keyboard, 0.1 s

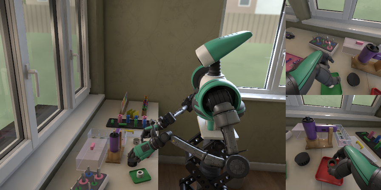R 48 740 1254, -27 87 -42, -85 -1 52, 16, tips 15 25 124, 15 68 125, 7 45 63, -10 43 56, -22 42 51. L -11 678 1018, -26 80 55, 85 -8 52, 35, tips 15 -12 124, 15 -81 126, 6 -43 74, -10 -41 66, -22 -39 60. Base. Camera 1563, 1 32 95, 100 -4 0

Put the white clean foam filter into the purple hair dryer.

R> x15 L> d9 f7 s5 k2 q4 l1 ring 0 1 0
